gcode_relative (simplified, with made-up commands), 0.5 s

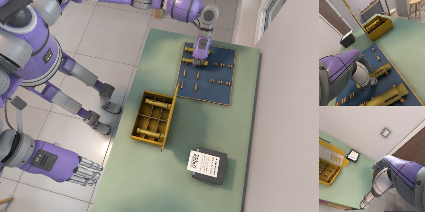R 436 -284 376, 0 0 -100, 100 0 0, 96, tips 15 -12 123, 21 106 124, 4 106 125, -13 107 122. L 577 309 34, 0 0 -100, -20 98 0, 6, tips 15 -31 124, 15 -62 125, 7 -44 67, -10 -40 59. Base. Camera 652 -227 912, -15 28 -95, 91 40 -3

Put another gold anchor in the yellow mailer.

T2 G91 G1 X-34.1 Y-45.6 Z54.4 A1.3 B0.2 C-2.1 S0.0
T2 M100 (middle) 0.1 -1.1 -3.2
T2 M100 (ring) 0.0 -1.0 -1.4
